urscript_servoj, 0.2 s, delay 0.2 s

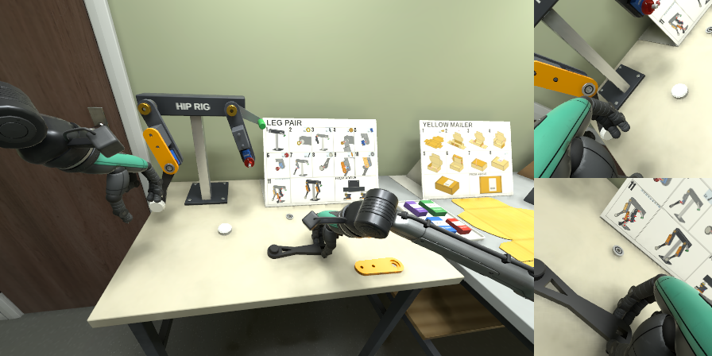R joints 62 64 -50 123 46 -77 54, 536 -226 15, 1 0 -100, 100 -2 1, 24, tips 15 26 124, 23 65 125, 6 66 125, -10 40 61, -21 39 56. L joints 117 61 -86 111 83 -69 31, 562 176 156, -1 0 -100, -93 37 0, 52, tips 15 -13 124, 24 -80 125, 6 -80 125, -10 -40 66, -21 -39 60. Torso joints 143. Base. Camera 213 -15 405, 86 -16 -48, -16 -99 4
servoj([1.0881, 1.1241, -0.8684, 2.1521, 0.8041, -1.3373, 0.9406]) # right
rq_move(190) # right
set_thumb([0.015, 0.026, 0.124]) # right
set_index([0.023, 0.065, 0.125]) # right
set_middle([0.006, 0.066, 0.125]) # right
set_ring([-0.010, 0.040, 0.061]) # right
set_little([-0.021, 0.039, 0.056]) # right
servoj([2.0456, 1.0640, -1.5089, 1.9373, 1.4399, -1.2002, 0.5463]) # left
rq_move(117) # left
set_thumb([0.015, -0.013, 0.124]) # left
set_index([0.024, -0.080, 0.125]) # left
set_middle([0.006, -0.080, 0.125]) # left
set_ring([-0.010, -0.040, 0.066]) # left
set_little([-0.021, -0.039, 0.060]) # left
set_torso([0.143])
set_base([0.000, 0.000, 0.0000])

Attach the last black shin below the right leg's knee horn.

servoj([1.0863, 1.1339, -0.8638, 2.1722, 0.7906, -1.3175, 0.9313]) # right
rq_move(230) # right
set_thumb([0.018, 0.058, 0.112]) # right
set_index([0.021, 0.049, 0.120]) # right
set_middle([0.006, 0.050, 0.119]) # right
set_ring([-0.010, 0.040, 0.058]) # right
set_little([-0.021, 0.040, 0.053]) # right
set_index([0.023, -0.079, 0.125]) # left
set_ring([-0.010, -0.040, 0.065]) # left
set_little([-0.021, -0.039, 0.059]) # left
set_base([0.000, 0.000, 0.0001])
